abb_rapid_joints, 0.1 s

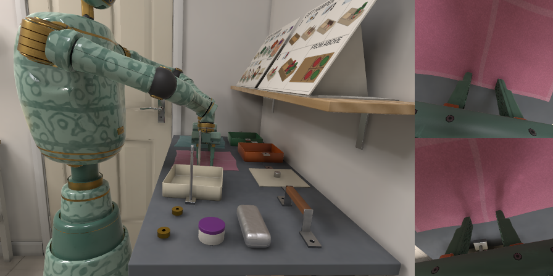R joints 78 -9 -105 56 108 -102 6, 469 22 23, 2 -26 -97, 100 9 -1, 40. L joints 79 46 -103 97 99 -80 -7, 449 246 21, 0 0 -100, -100 -9 0, 40. Torso joints 395. Base. Camera 511 -920 335, -4 97 -22, 100 5 4
T_ROB_R: MoveAbsJ [77.8,-8.7,-104.7,56.2,107.8,-102.0,6.3], vmax, fine, tool0;
T_ROB_R: g_MoveTo 39.9;
T_ROB_L: MoveAbsJ [79.2,45.9,-103.3,96.8,98.6,-79.9,-7.3], vmax, fine, tool0;
T_ROB_L: g_MoveTo 39.8;
Set_torso [395.2];
Set_base [0.0,0.0,0.0];

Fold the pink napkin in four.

T_ROB_R: MoveAbsJ [76.7,-9.1,-104.8,54.9,106.5,-101.1,4.9], vmax, fine, tool0;
T_ROB_L: MoveAbsJ [78.0,45.6,-103.3,96.0,97.2,-78.7,-7.6], vmax, fine, tool0;
